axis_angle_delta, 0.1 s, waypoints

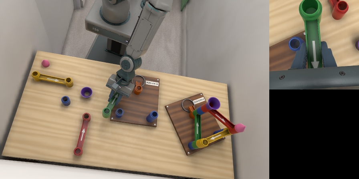R 521 163 876, 50 -7 -86, -15 -99 0, 25. Base. Camera 818 200 1769, -40 4 -92, -30 94 17

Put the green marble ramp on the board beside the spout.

position: -1.7 1.1 0.2; rotation: -0.01 0.00 -1.00 5.4; gripper: 1.6
base: 0.0 0.0 0.0
